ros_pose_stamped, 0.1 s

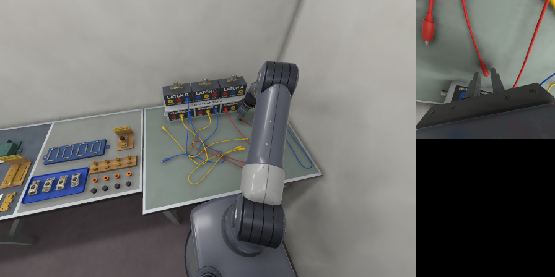R 628 -180 28, 19 18 -97, -67 74 0, 24. Base. Camera 12 138 753, 56 -12 -82, -20 -98 0
pose: {position: {x: 0.6284, y: -0.1803, z: 0.0282}, orientation: {x: -0.356, y: 0.925, z: 0.048, w: 0.122}}
gripper: {position: 0.0243}
base: {forward: 0.0000, left: 0.0000, turn_left: 0.000}

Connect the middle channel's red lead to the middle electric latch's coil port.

pose: {position: {x: 0.6283, y: -0.1801, z: 0.0161}, orientation: {x: -0.355, y: 0.926, z: 0.048, w: 0.123}}
base: {forward: -0.0001, left: 0.0000, turn_left: 0.000}
